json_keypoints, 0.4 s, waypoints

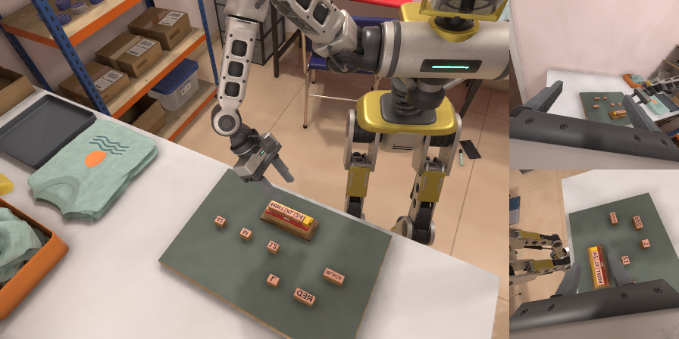R 346 -348 182, 23 57 -79, 93 -37 0, 50. L 373 109 440, 66 -71 -24, -71 -70 13, 110. Base. Camera 801 -290 831, -60 -16 -78, -15 99 -8
{"right": {"points": [318.3, -416.9, 276.4, 313.3, -335.5, 181.8, 378.0, -361.1, 181.9]}, "left": {"points": [293.8, 195.0, 468.5, 326.8, 64.1, 448.2, 418.8, 154.5, 431.4]}, "base": [0.0, 0.0, 0.000]}

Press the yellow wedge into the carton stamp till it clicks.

{"done": true}
